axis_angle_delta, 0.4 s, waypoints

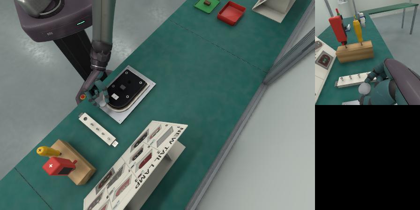R 410 18 104, 71 2 -71, 3 -100 0, 15, tips 15 25 124, 15 65 126, 6 44 68, -10 41 60, -22 40 54. Base. Camera 773 98 753, -34 18 -92, 47 88 0

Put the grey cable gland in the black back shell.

position: -4.4 11.1 0.1; rotation: -0.28 0.48 0.83 0.4; gripper: 0.0; thumb: 0.1 0.5 -0.1; index: 0.1 -0.5 -0.1; middle: 0.0 -0.1 -0.1; ring: 0.1 0.1 -0.1; little: 0.0 0.0 0.0
base: 0.0 0.0 0.0
